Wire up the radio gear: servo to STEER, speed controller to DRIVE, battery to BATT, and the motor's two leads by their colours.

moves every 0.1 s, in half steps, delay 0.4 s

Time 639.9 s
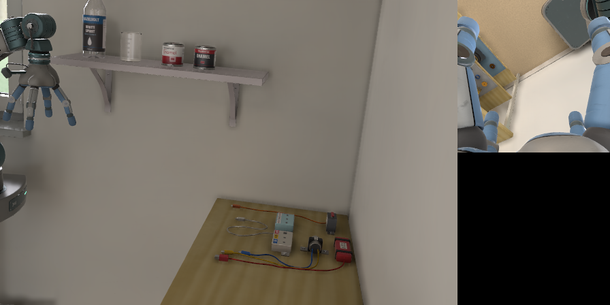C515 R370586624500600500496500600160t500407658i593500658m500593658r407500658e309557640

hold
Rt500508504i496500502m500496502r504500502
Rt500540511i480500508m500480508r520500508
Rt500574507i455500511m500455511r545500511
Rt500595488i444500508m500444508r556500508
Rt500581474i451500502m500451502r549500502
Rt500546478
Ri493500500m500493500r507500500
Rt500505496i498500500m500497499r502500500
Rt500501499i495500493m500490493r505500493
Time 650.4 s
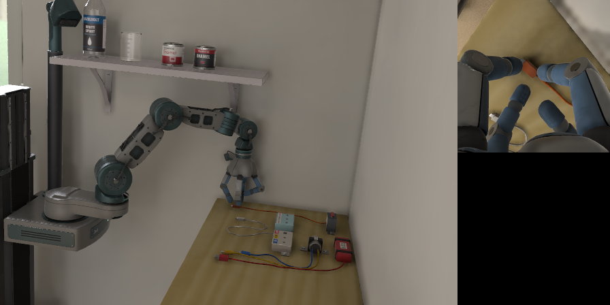C515 R524662698502600500599498484035t500467658i520500658m500521624r480500658e456585675

R498504500
R498504500
R498502500
R498504500
hold
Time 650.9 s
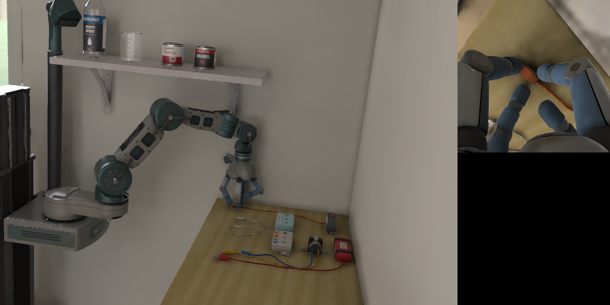C515 R524665698502600500599498484035t500467658i520500658m500521624r480500658e456585675

hold
hold
Ri492500500r508500500
hold
hold
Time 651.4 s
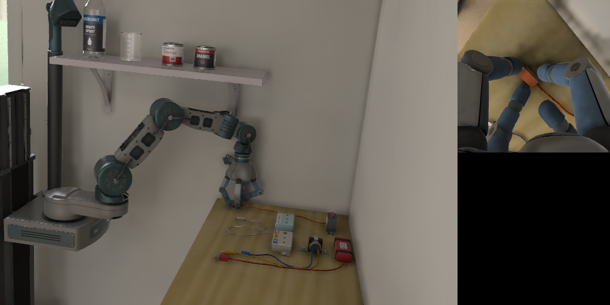C515 R523665698502600500599498484034t500467658i520500658m500521624r480500658e456585675

Ri495500499r506500499
Ri492500498r508500498
Ri489500496r511500496
Ri486500495r514500494
Ri484500492r516500492
Ri483500491r516500491
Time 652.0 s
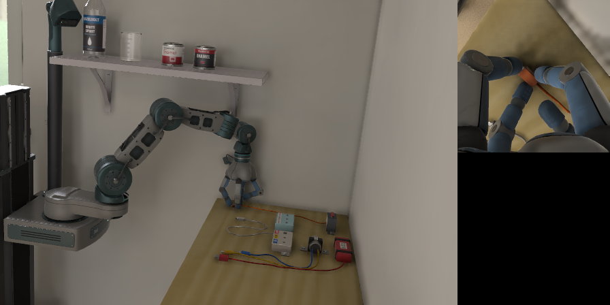C515 R523665698502600500599498484034t500467658i515500659m500521624r485500659e456585675

hold
hold
R503498494
R507490487500500498500
R514482479499500494500
R519476472499500492500
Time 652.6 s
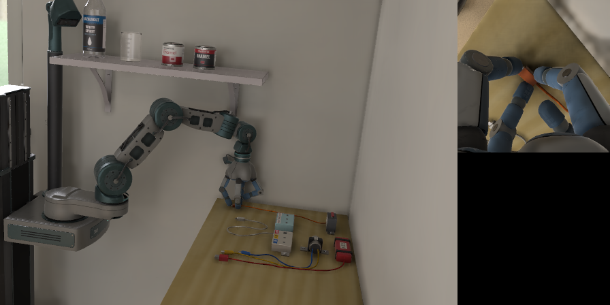C515 R523665699502600500599498484034t500467658i513500659m500521624r486500659e456585675

R525478465499500492500
R524480463497500492500
R519486472497500492500
R512492483
R507498491
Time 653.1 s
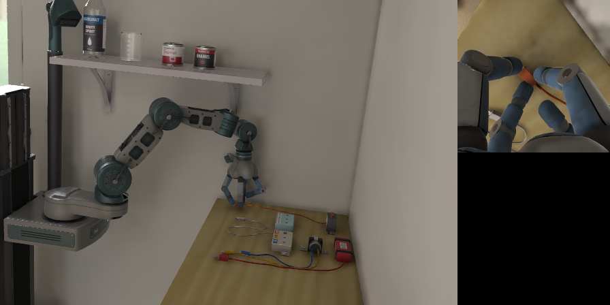C515 R527661694506600499599494484034t500467658i513500659m500521624r486500659e455584672

R502500496
hold
hold
hold
hold
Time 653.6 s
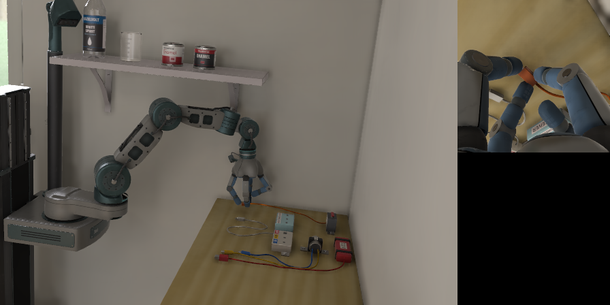C515 R531659688510600498598490484034t500467658i513500659m500521624r486500659e455584671

hold
R500500502
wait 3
Rt500513500i497500497r505500497
Rr507500495
Rt500512499i497500497r508500495
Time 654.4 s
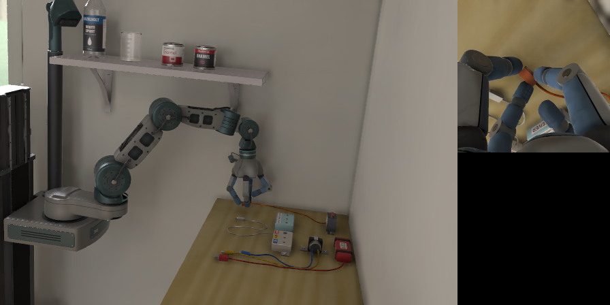C515 R531659688510600498598490484034t500467658i513500659m500521624r486500659e455584671

Rt500513497i493500495r510500494
Rt500507498i489500494r511500494
Rt500504499i485500493r512500495
hold
hold
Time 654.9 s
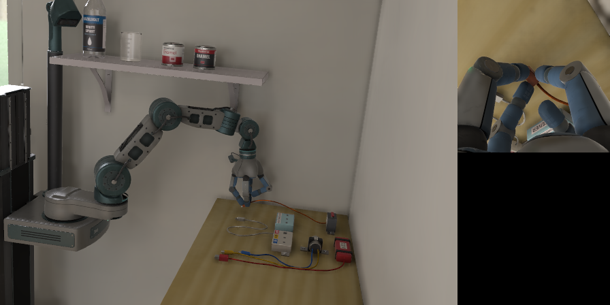C515 R531659688510600498598490484020t500481657i516500659m500521624r487500657e455584671

hold
Rt500494500i493500499r506500499
Rt500490500i492500499r510500497
Rt500489499i492500499r512500496
Rt500498500i489500497r515500493
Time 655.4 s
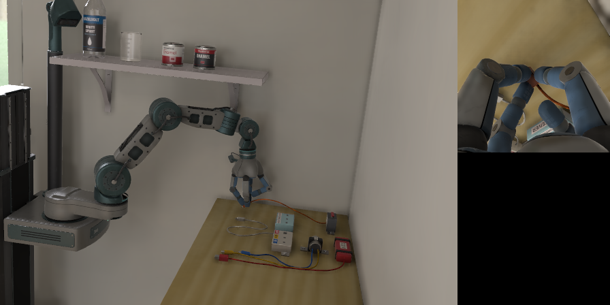C515 R531659688510600498598490484020t500482658i514500658m500521624r486500659e455584671

Rt500504500i485500494r518500491
Ri481500491
hold
hold
hold
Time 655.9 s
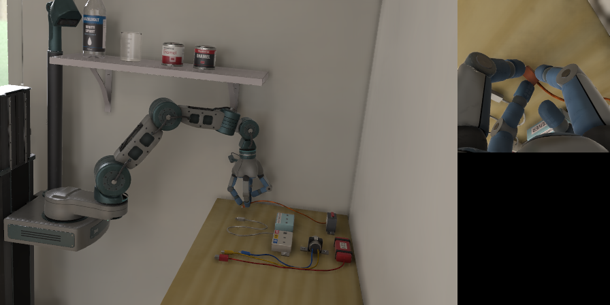C515 R531659688510600498598490484028t500474658i516500662m500521624r488500659e455584671

Rt500509500i500500498r497500499
Ri503500499r493500500
Ri505500499r492500500
Ri501500498r496500499
Rt500501500i495500497r504500498
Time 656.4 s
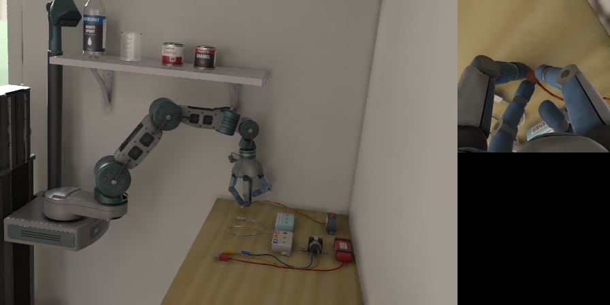C515 R531659688510600498598490484023t500479658i516500661m500521624r487500660e455584671

Ri493500497r507500498
hold
hold
Rr502500500
Ri499500500
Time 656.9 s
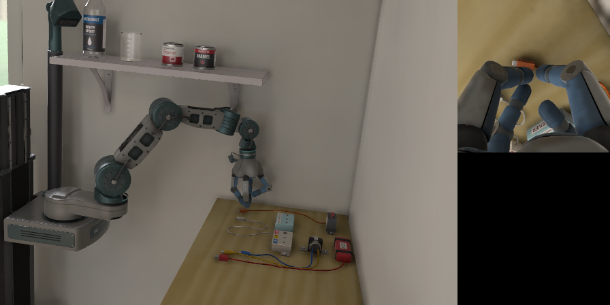C515 R531659688510600498598490484016t500486658i515500658m500521624r485500658e455584671

hold
hold
Rt500487499i508500500r492500500
hold
Rt500484500i509500500r492500500
Ri505500500r495500500
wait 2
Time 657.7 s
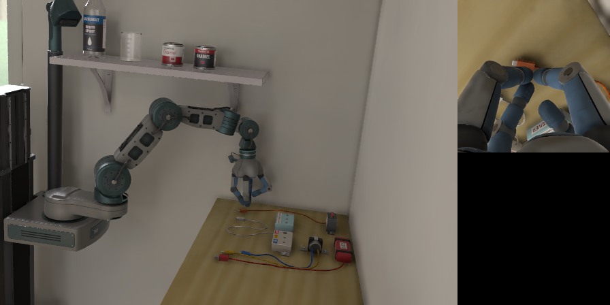C515 R531659688510600498598490484022t500479657i516500657m500521624r485500658e455584671

hold
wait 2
R500498500500494500500
R502498498500488502500
R502496496500476504500
R501496494501466506500
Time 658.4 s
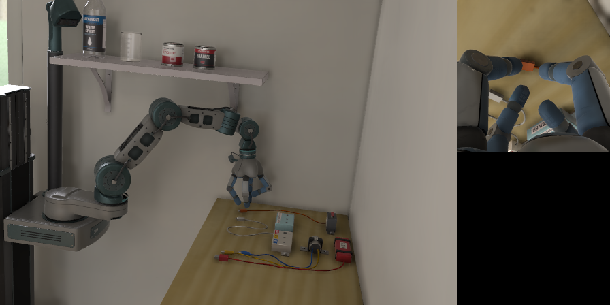C515 R531659688510600498598490484035t500467657i522500657m500521624r478500658e455584671

R501496494501462506500
R501496494499462506500
R503496494499462506500
R502496496501462506500
R502498496500470504500
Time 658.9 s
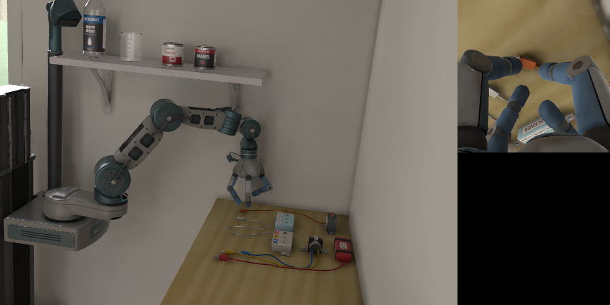C515 R531658688507600500600493504035t500467657i522500657m500521624r478500658e457585670

R502498496500482502500
R500498498500492502500
hold
hold
hold
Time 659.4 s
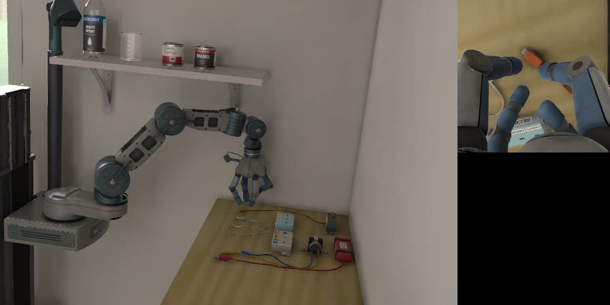C515 R531657686502600501594498534035t500467657i522500657m500521624r478500658e460587669

R498506504
R497512508498500500500
R495518515
R494524517
R493524513
R497520506
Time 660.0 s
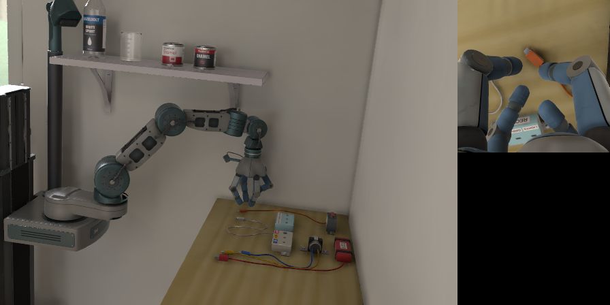C515 R531658687501600501593498536035t500467657i522500657m500521624r478500658e460588669

R498514502
R500510500
R500506500
R498506500
hold
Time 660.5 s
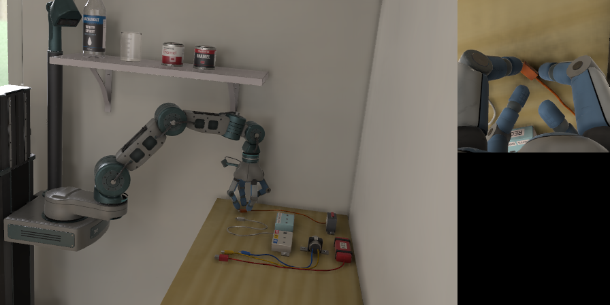C515 R530663690501600500593499536035t500467657i522500657m500521624r478500658e460588671

R498504498
R500504498
R500506498
R500504500
hold
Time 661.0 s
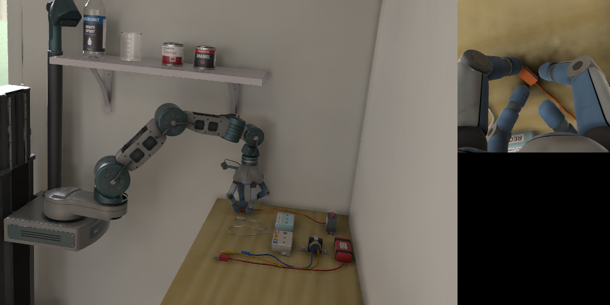C515 R529665690501600500593499536035t500467657i522500657m500521624r478500658e460588670

Rt500500501r499500500
hold
Ri492500500r508500500
hold
Rt500499501i492500500r508500500
Rt500498500i495500500r505500500
R500504500i494500500r507500499
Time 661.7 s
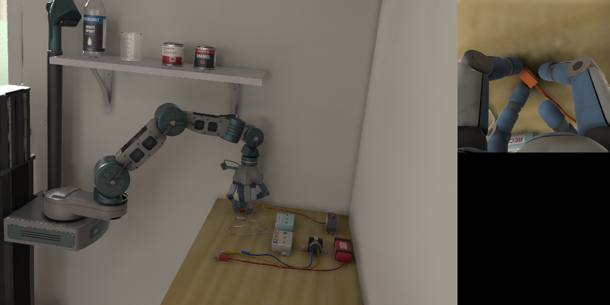C515 R529665689501600500593499536034t500468658i522500657m500521624r478500658e460588670

Rt500498500i491500499r510500498
Rt500500499i489500497r511500497
Rt500501500i487500495r514500495
Ri485500492r516500492
Ri487500493r514500492
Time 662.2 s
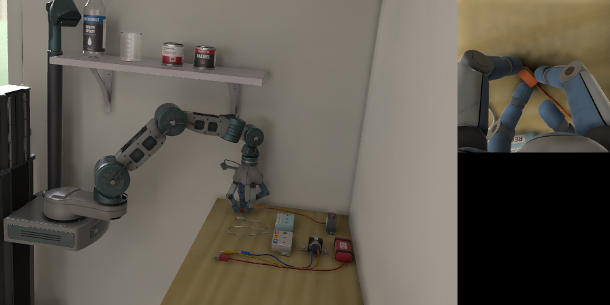C515 R529665690501600500593499536036t500466658i515500659m500521624r485500659e460588670

Ri489500494r512500493
Rr511500494
Ri490500494r511500494
Rr512500493
R504502498500498498500
R508496495
R515486490502500496500
R521476486503500494500
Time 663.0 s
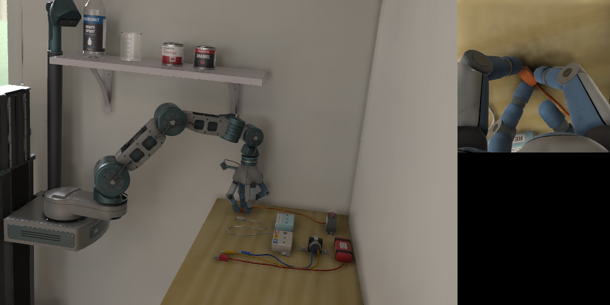C515 R529665689502600500593498536035t500467658i514500659m500521624r486500659e460588670

R526476481503500492500
R528480481503500492500
R523488486503500494500
R515492490501500494500
R508496495
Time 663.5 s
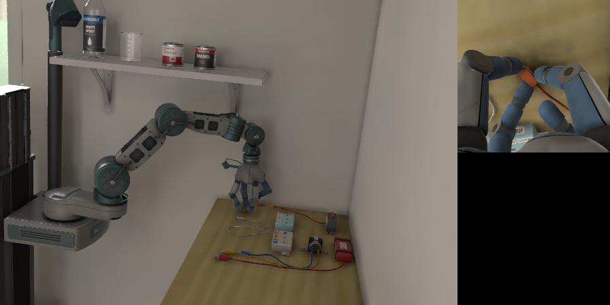C515 R533662687505600502593495537035t500467658i515500659m500521624r486500658e460588668

hold
R500500500
hold
Rt500511500i496500498r503500499
Rt500515500i493500497r505500498
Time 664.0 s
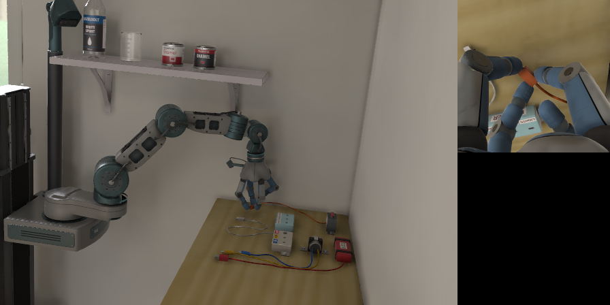C515 R537659685510599503592490537035t500467658i515500659m500521624r486500658e461588667

Rt500516499i490500496r507500497
Rt500518497i487500494r510500495
Rt500519495i485500493r512500494
Ri484500491r515500492
Rt500505497i483500491r516500491
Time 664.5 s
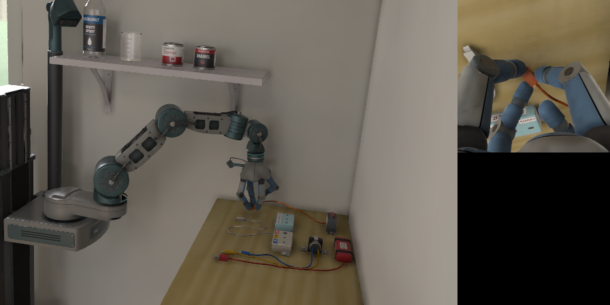C515 R537659685510599503592490537022t500480658i514500659m500521624r485500659e461588667

hold
hold
hold
Rt500489500i494500498r506500498
Rt500488498i491500497r511500497
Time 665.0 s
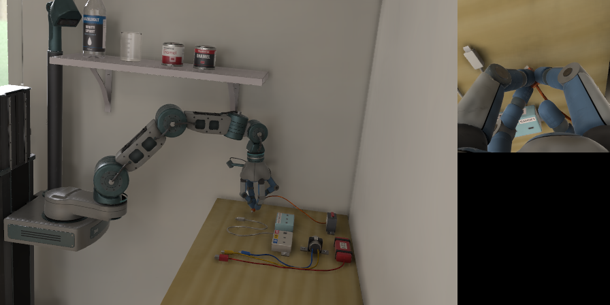C515 R537659685510599503592490537012t500490657i513500659m500521624r486500659e461588667

Rt500489497i487500495r511500497
Rt500495500i486500494r512500496
Rt500501502i483500492r516500493
Rt500503503i482500490r518500491
hold
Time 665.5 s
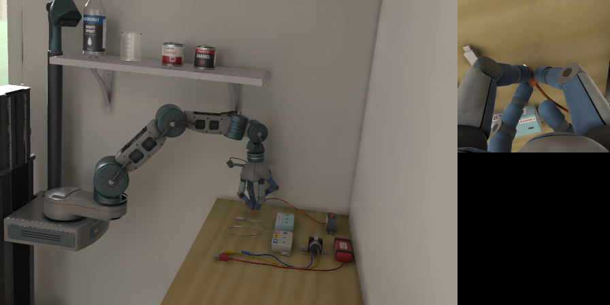C515 R537659685510599503592490537023t500479654i514500660m500521624r486500660e461588667

hold
hold
R502490496502504496500
R505478491501508490500
R512462481502514482500
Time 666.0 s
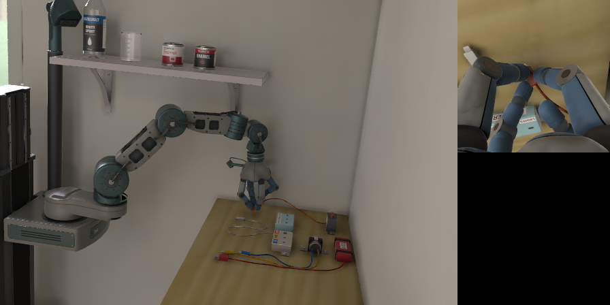C515 R537659685510599503592490537022t500480657i513500659m500521624r485500661e461588667

R523454470503520474500
R530458457503522472500e465480471
R533466452503522470500
R539476450503522470500
R541482448503524470500
R541490448503524470500
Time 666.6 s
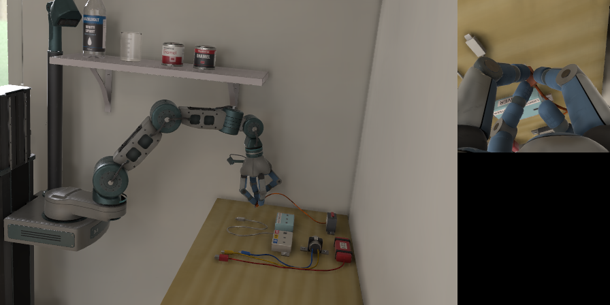C515 R542651680525597503593475525022t500480657i513500659m500521624r485500661e454583663

R541496446503522470500
R541502446503522470500
R539506448503522472500
R530506461504516478500
R519506474502510484500
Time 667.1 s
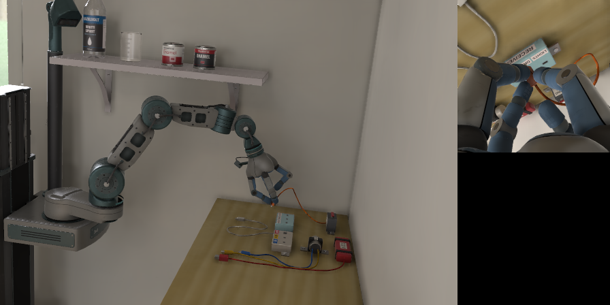C515 R553646666551586498586450505022t500480657i513500659m500521624r485500661e449581657

R509504487499506492500
hold
hold
hold
hold
